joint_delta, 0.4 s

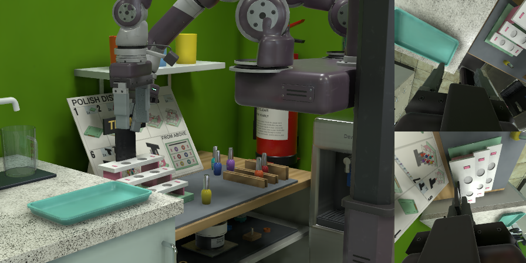R joints -27 65 8 61 27 41 96, 524 125 200, -2 32 -95, -100 -3 1, 10. L joints 36 0 45 113 1 22 -20, 279 349 277, 0 0 -100, 30 -96 0, 73. Torso joints 852. Base. Camera -646 1193 493, 65 -74 -19, -75 -66 0

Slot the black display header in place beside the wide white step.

R500499501502500498500510 B500500500
